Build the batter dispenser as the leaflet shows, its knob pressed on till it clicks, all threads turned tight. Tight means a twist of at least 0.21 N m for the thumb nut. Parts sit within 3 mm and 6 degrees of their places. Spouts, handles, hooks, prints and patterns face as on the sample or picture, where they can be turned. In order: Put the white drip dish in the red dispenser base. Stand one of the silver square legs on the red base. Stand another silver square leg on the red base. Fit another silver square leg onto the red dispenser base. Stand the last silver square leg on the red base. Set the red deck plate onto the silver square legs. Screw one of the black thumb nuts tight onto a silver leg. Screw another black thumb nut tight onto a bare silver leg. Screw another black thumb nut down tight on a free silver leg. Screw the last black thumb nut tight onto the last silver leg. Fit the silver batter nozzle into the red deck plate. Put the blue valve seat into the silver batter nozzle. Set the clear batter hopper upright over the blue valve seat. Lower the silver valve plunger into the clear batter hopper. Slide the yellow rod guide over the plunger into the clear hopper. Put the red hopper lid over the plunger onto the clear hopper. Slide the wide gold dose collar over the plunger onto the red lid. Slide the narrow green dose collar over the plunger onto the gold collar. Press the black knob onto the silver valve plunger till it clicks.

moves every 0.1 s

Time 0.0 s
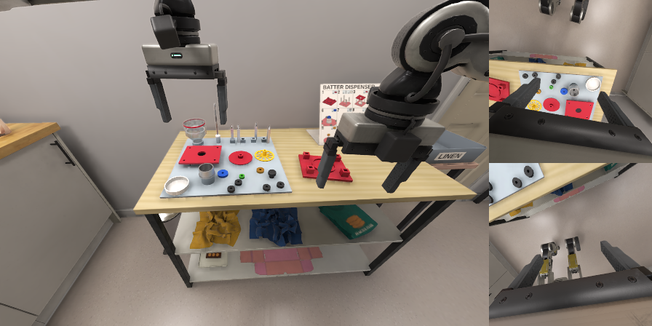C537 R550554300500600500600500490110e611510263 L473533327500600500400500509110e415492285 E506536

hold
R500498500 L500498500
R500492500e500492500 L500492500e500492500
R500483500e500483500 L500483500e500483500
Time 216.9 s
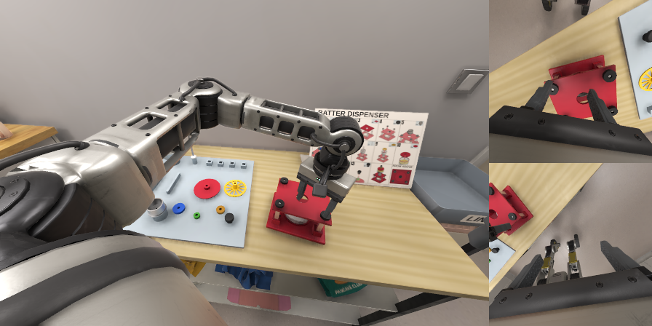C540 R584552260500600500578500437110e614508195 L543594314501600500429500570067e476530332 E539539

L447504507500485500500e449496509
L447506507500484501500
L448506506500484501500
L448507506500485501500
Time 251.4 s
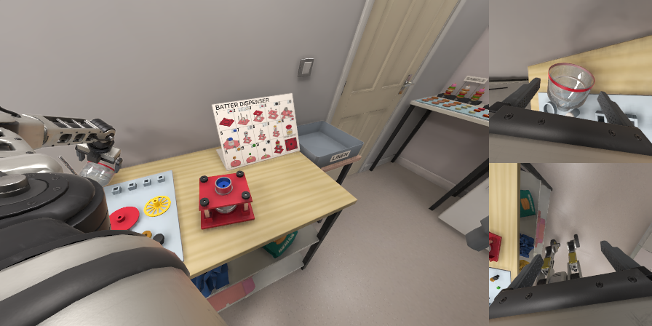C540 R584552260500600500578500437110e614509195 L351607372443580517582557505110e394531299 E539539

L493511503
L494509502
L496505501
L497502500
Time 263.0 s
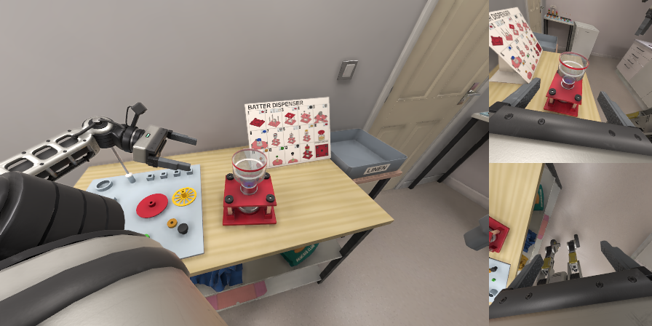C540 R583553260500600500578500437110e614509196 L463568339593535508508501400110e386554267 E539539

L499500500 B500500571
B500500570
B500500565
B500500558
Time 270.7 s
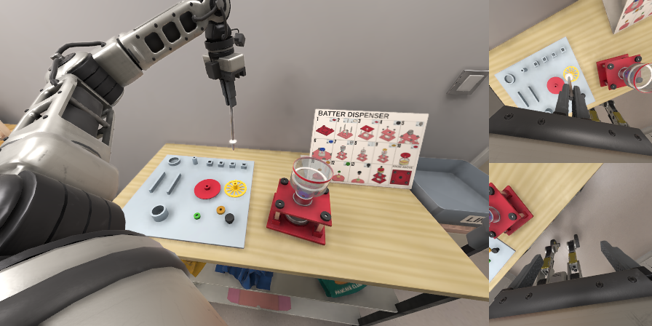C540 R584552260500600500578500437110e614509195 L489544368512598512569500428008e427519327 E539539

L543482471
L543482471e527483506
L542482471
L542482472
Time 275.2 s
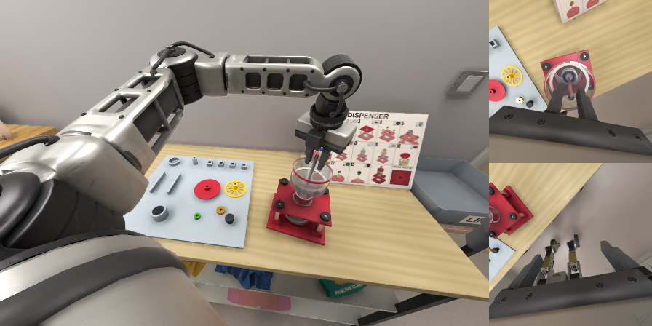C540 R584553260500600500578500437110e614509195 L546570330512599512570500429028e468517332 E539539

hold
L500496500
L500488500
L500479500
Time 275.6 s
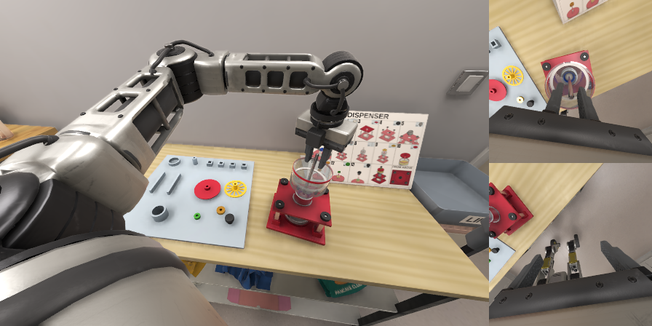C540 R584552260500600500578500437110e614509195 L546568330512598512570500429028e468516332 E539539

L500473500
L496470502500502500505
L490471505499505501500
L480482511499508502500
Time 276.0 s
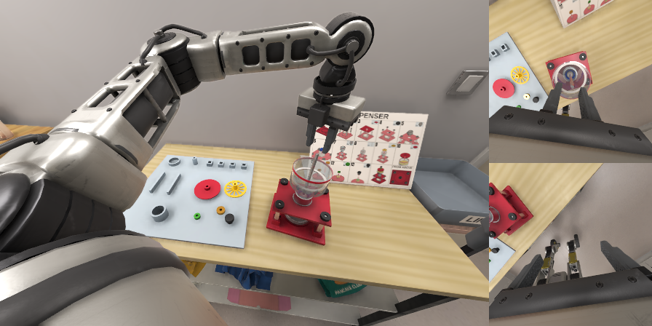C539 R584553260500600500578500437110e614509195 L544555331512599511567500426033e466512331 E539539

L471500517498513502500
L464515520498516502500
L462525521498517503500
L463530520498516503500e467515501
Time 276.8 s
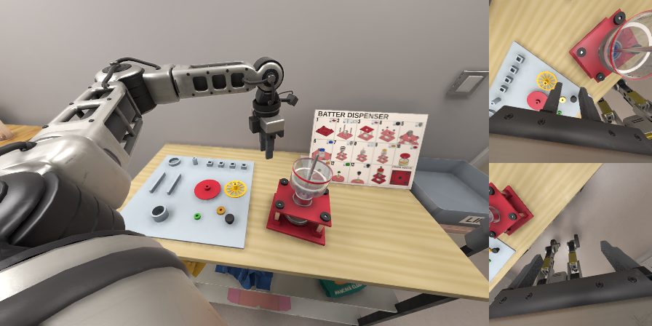C540 R584553260500600500578500437110e615509195 L514575347508600502527499404033e439524332 E539539

L468537518500514503500
L469538518500514503500
L471539517500513503500
L473541516500512503500
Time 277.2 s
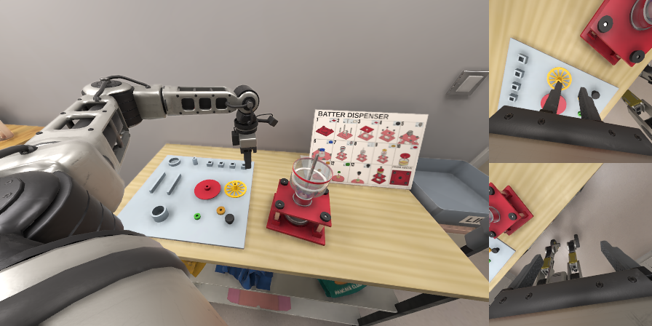C540 R584553260500600500578500437110e615509195 L500592355503600500507500400033e431531330 E539539

L475543514500511502500
L479544512500509501500
L484544509500507501500e500508500
L490536506500505501500e504508501
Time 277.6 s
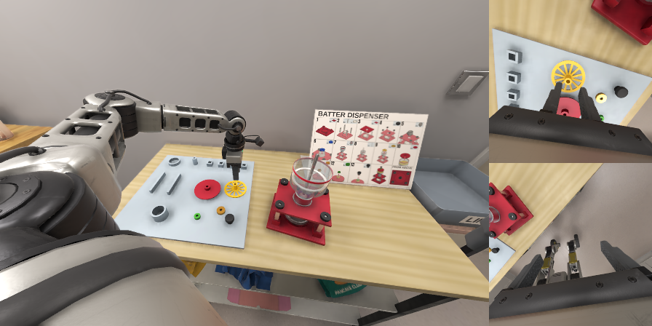C540 R584552260500600500578500437110e615509195 L490612361501600499492499400033e429535329 E539539

L496521503e503506501
L499510500
L500504500501500500500
L500502500
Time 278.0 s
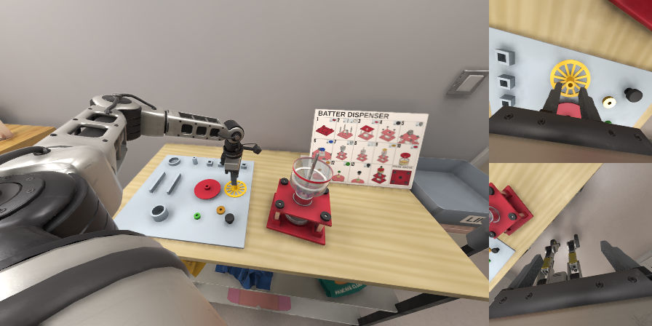C540 R584552260500600500578500437110e614509195 L489618361500600500490500400033e430537329 E539539

hold
hold
L501500500
hold
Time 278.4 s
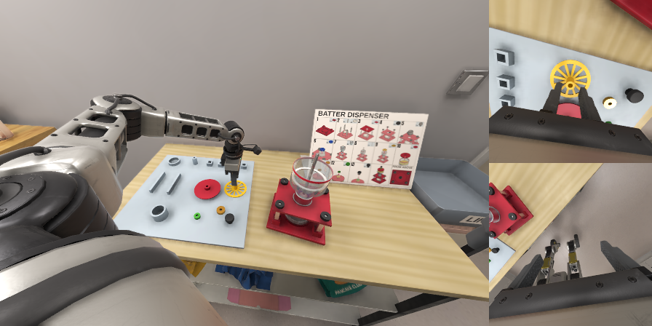C540 R584552260500600500578500437110e614509195 L489618361500600500490500400033e430537329 E539539

hold
hold
L500506500
L500513500
L500517500
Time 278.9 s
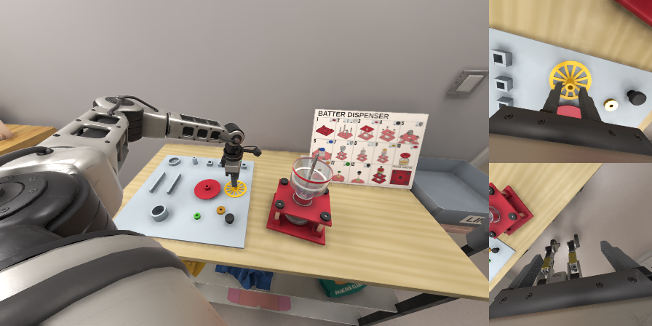C540 R584552260500600500578500437110e614509195 L489621361500600500490500400033e431538329 E539539

L500518500
L500512500
L499505500
hold
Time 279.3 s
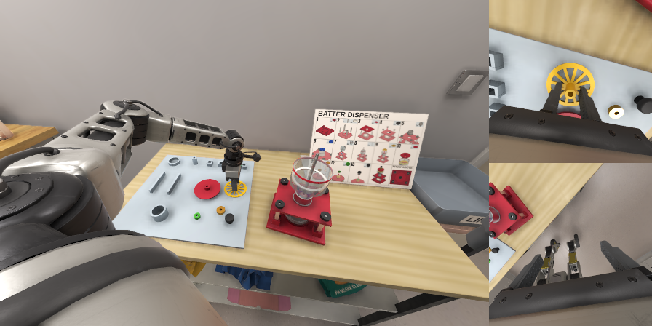C540 R584552260500600500578500437110e614509195 L489626361500600500490500400033e432540330 E539539

L500500500
L500500500500500500476
hold
hold
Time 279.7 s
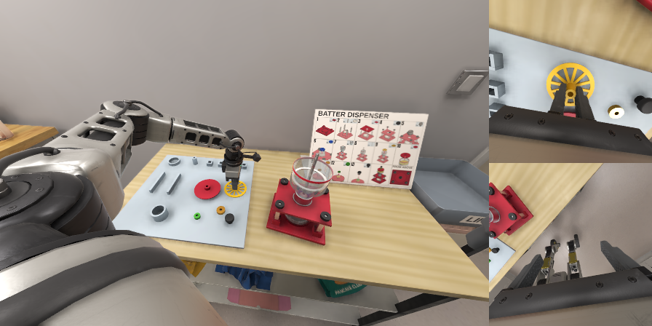C540 R584552260500600500578500437110e614509195 L489626361500600500490500400018e432540330 E539539

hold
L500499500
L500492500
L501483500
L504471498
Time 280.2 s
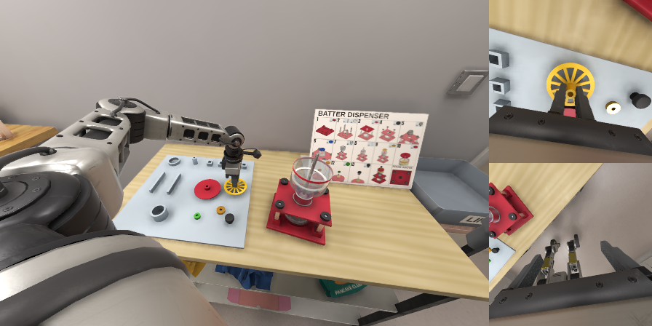C540 R584552260500600500578500437110e614509195 L489622361500600500490500400018e431539329 E539539

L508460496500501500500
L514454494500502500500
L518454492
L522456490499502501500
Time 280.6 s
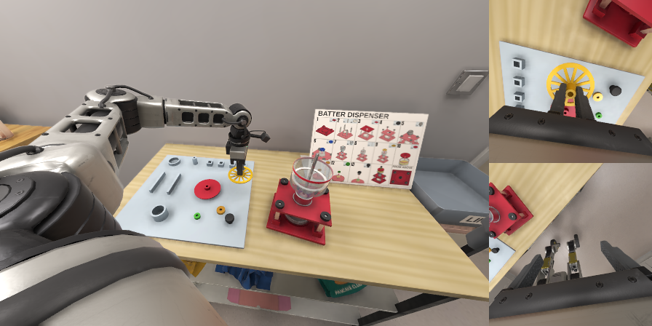C540 R584552260500600500578500437110e614509195 L496601358500600500488500401018e430534329 E539539

L524458489499503501500e515485505
L526459489500503500500e517482505
L528460488500503500500e520483505
L529462486500503500500
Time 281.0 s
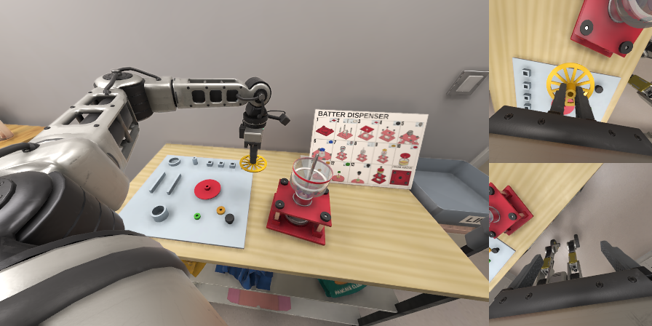C540 R584553260500600500578500437110e615509195 L507585354500600500484500401018e438527332 E539539

L530463486500503500500
L531463487500503500500
L532463486500503500500
L532464486500503500500
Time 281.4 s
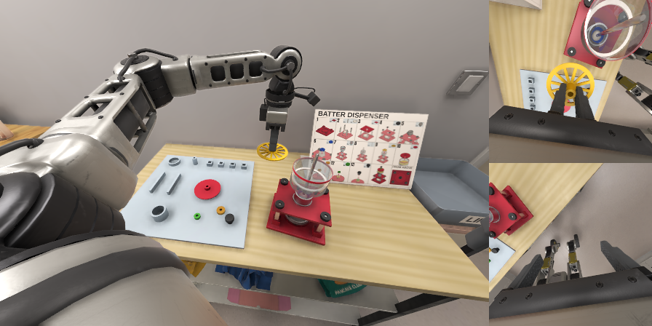C540 R584553260500600500578500437110e614509195 L522566347500600500479500402018e450520333 E539539

L532466486500504500500
L532469486500504499500
L529474487500503499500
L520485491500502500500
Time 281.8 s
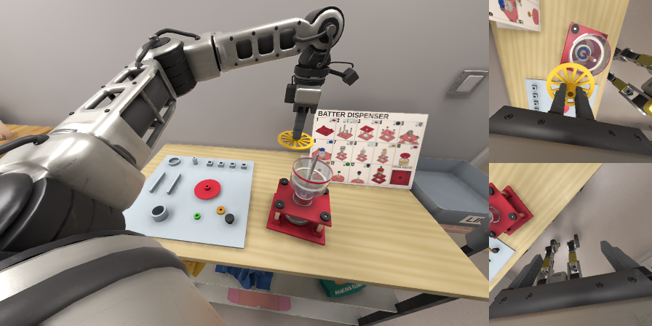C540 R584553260500600500578500437110e614509195 L535554341500600500474500404018e464514332 E539539

L511496495
L505501498
L502502499
L500502500
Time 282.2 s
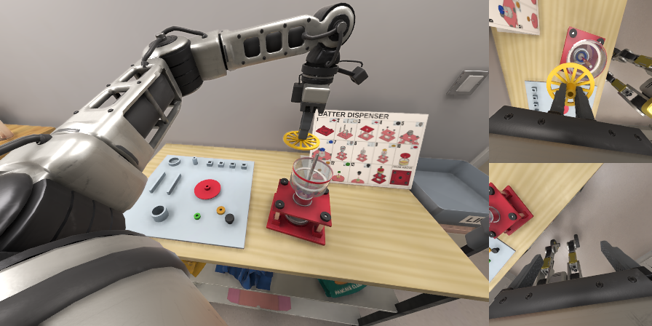C540 R584553260500600500578500437110e614509195 L537554340500600500473500404018e467513331 E539539

hold
hold
hold
hold
L505501494
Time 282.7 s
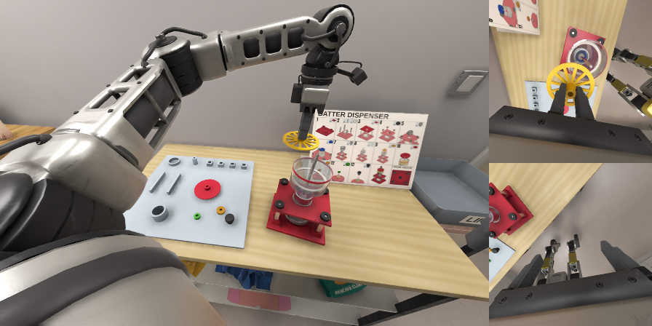C540 R584553260500600500578500437110e614509195 L537554340500600500473500404018e467513331 E539539

L511501487
L516501481
L517502479
L514504483
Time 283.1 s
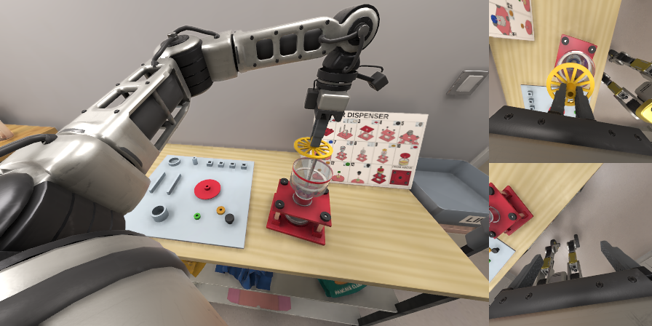C540 R584553260500600500578500437110e614509195 L544555332500600500473500404018e472513330 E539539

L510505488
L505506494
L501507499
L500509500
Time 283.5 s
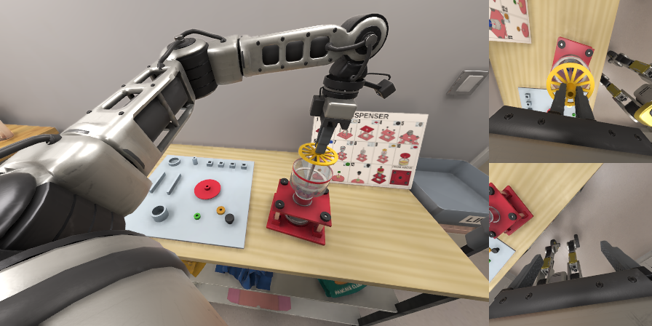C540 R584553260500600500578500437110e614509195 L546558329500600500473500404018e475514330 E539539

L500512500e498502501
L500516500
L500518500
L500519500
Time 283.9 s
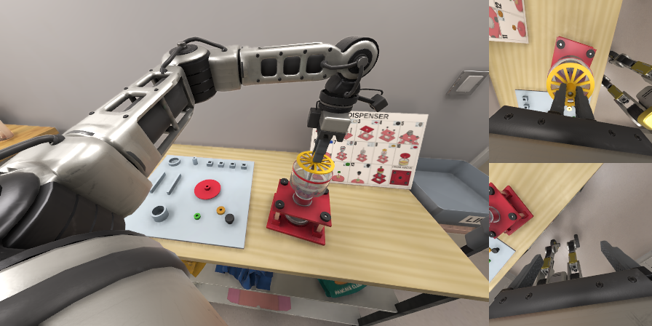C540 R584553260500600500578500437110e614509195 L546565329500600500473500404018e474516331 E539539

L500520500
L500520500
L500520500
L500519500
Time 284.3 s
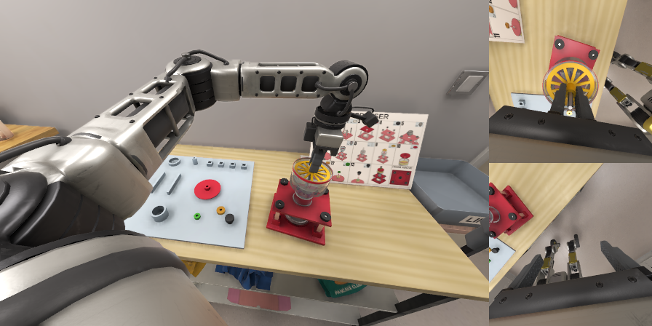C540 R584553260500600500578500437110e614509195 L546574329500600500473500404018e474520332 E539539

L500518500
L500514500
L500510500
hold
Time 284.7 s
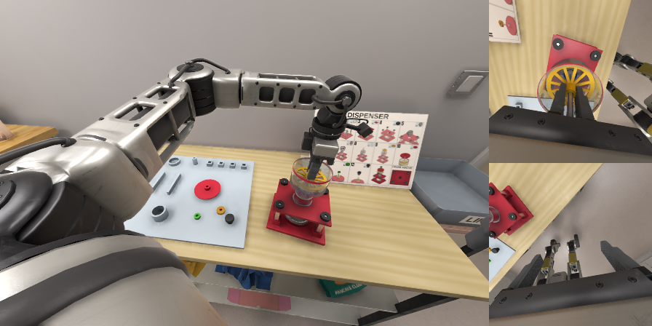C540 R584553260500600500578500437110e615509195 L546579329500600500473500404018e474523332 E539539

L500502500
hold
hold
L500502500500500500515
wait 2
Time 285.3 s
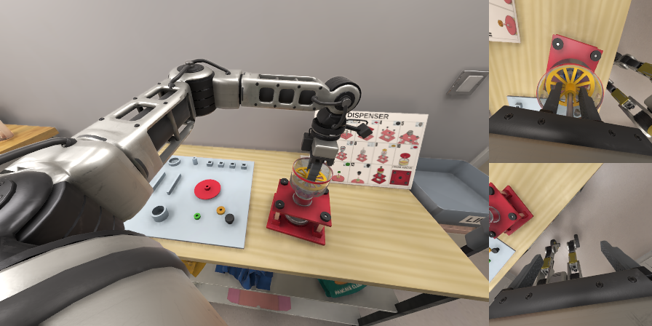C540 R584553260500600500578500437110e614509195 L546580329500600500473500404033e474523332 E539539

hold
L500495500
L500488500
L497479501500500500506
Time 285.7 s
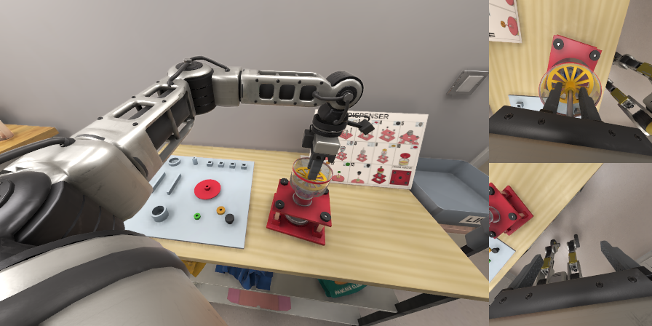C540 R584553260500600500578500437110e614509195 L546576329500600500473500404033e474522332 E539539

L493472502
L483477506
L469489511
L459503515
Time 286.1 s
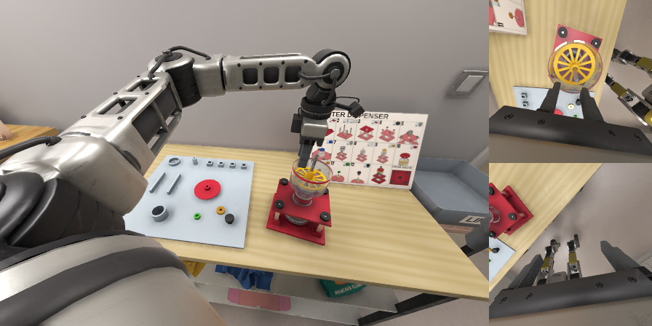C540 R584553260500600500578500437110e614509195 L536569333500600500473500404039e466519333 E539539

L455513516e456506503
L456521516e455508500
L458524515
L458526515
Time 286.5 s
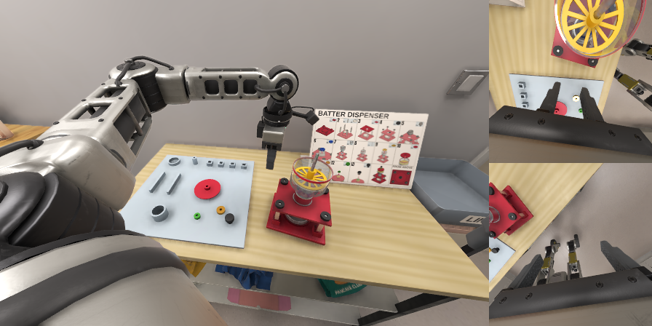C540 R584552260500600500578500437110e614509195 L516578340500600500473500404039e446523333 E539539

L458527515
L459528514
L460529514
L460529514
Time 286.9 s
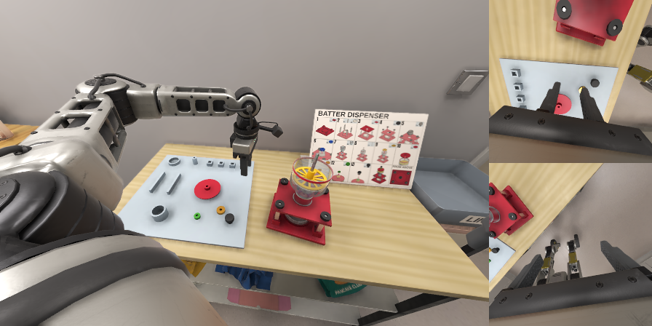C540 R584552260500600500578500437110e614509195 L498591346500600500473500404039e430529329 E539539

L460529514
L460529514
L460529515
L461530514
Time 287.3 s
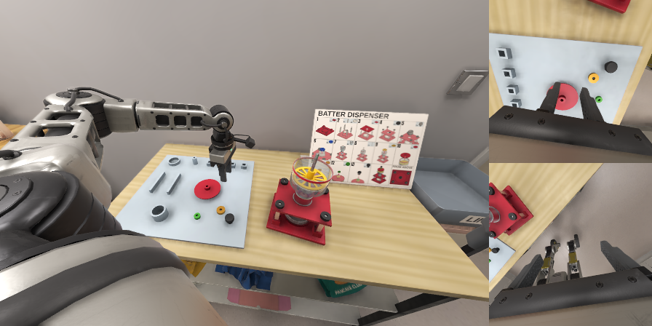C540 R584552260500600500578500437110e614509195 L482602352500600500473500404039e418533323 E539539

L461530514
L462529514
L464528513
L472523510
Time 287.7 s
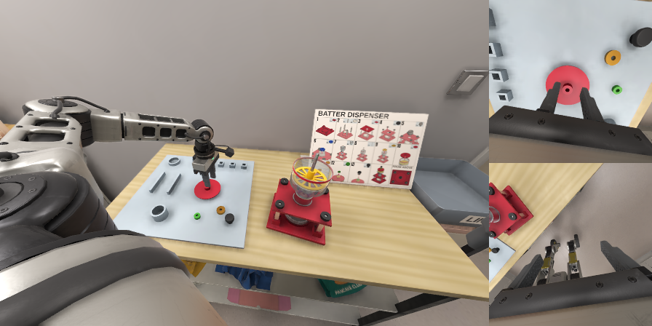C540 R584552260500600500578500437110e614509195 L464616358500600500473500404039e411535318 E539539

L483514506
L492507503
L497503501
L499502500
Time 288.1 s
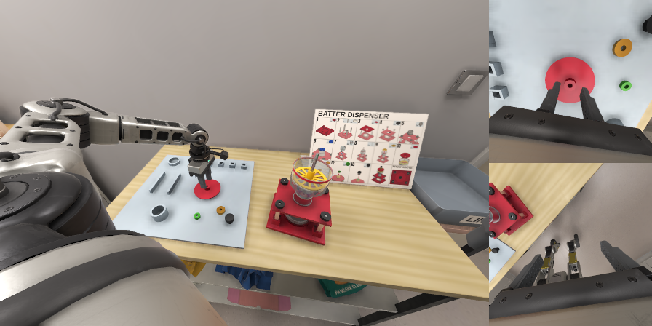C540 R584552260500600500578500437110e614509195 L460619359500600500473500404039e409536317 E539539

hold
hold
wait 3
L500505501
L500510501
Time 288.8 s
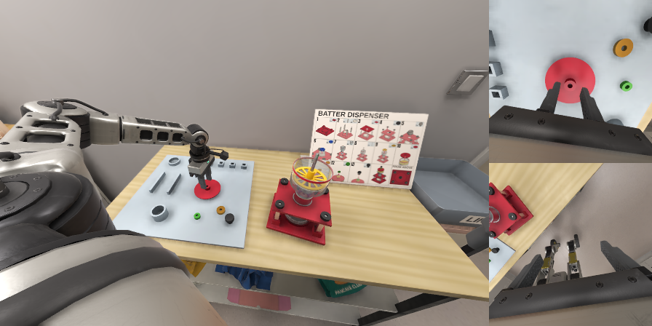C540 R584552260500600500578500437110e614509195 L461620359500600500473500404039e410536317 E539539

L500514501
L500515501e506500505
L500510500
L500504500
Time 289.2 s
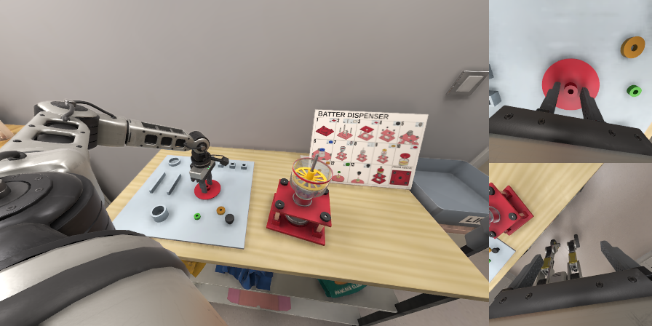C540 R584553260500600500578500437110e614509195 L460626360500600500473500404039e412537319 E539539

hold
hold
L500500500500500500474
hold
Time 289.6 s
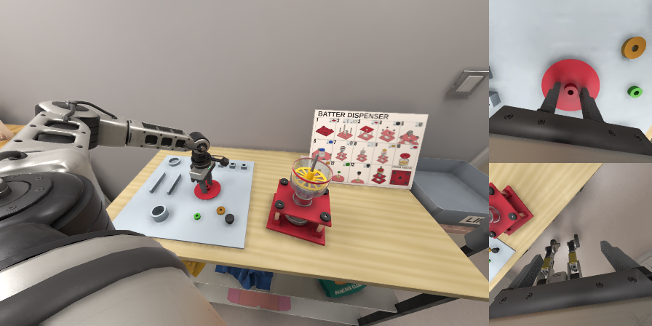C540 R584553260500600500578500437110e615509195 L460627360500600500473500404024e412537319 E539539

hold
hold
L500498500
L501493500
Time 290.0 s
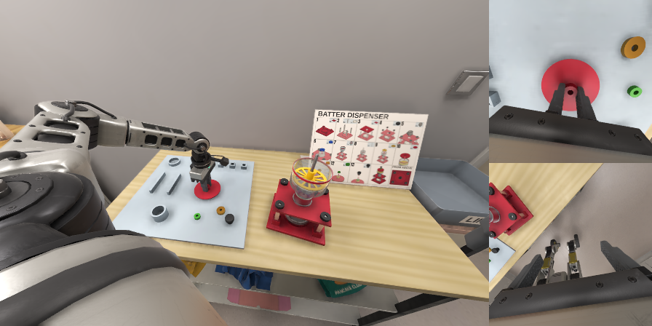C540 R584553260500600500578500437110e615509195 L460626360500600500473500404022e412537319 E539539

L504485499
L513475497
L523467495
L530463493
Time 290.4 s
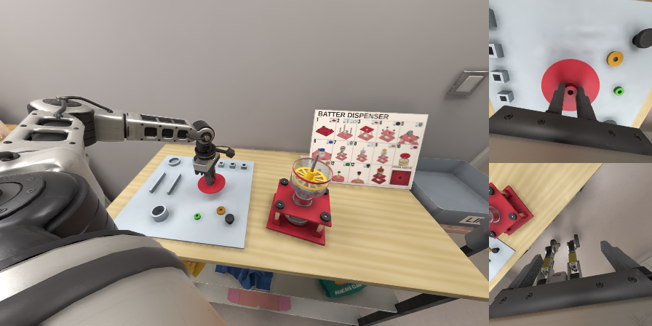C540 R584553260500600500578500437110e615509195 L466616358500600500473500404022e412535319 E539539

L534462491
L536462491
L537463491
Re500500499 L537464491e522489513
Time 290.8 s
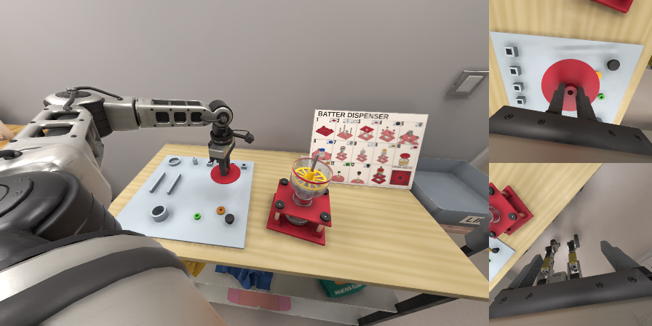C540 R584553260500600500578500437110e614509195 L484597354500600500473500404022e418533323 E539539

L537464491
L537464491
L537465491
L538465491
